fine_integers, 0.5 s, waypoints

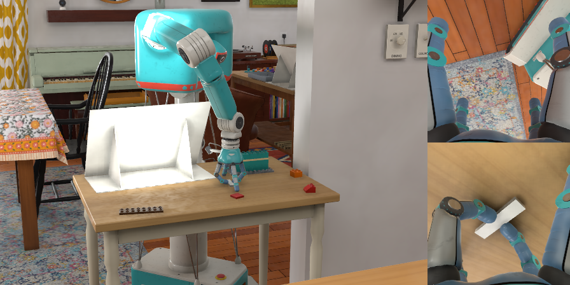R 339 -330 741, 0 -1 -100, 79 61 -1, 11, tips 0 -13 111, 92 0 112, 0 12 111, -92 0 112. L -131 349 475, 7 -3 -100, 97 -22 8, 126, tips 0 73 123, 73 0 123, 0 -73 123, -73 0 123. Base. Camera 1118 -2085 1339, -42 88 -23, 90 43 0
33949,-33031,74147,13825,28210,-96,1110,0,-1265,11080,9215,0,11209,0,1184,11068,-9233,0,11194,-13139,34888,47544,24020,19165,548,12610,0,7270,12313,7279,0,12308,0,-7278,12309,-7278,0,12309,0,0,0

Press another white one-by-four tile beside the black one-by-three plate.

33959,-33011,75472,13827,28212,-101,0,0,-876,10844,8368,0,11828,0,679,10847,-8436,0,11723,-13129,34886,47547,24026,19169,535,12610,0,7273,12311,7281,0,12308,0,-7280,12308,-7280,0,12308,-1,-2,-2
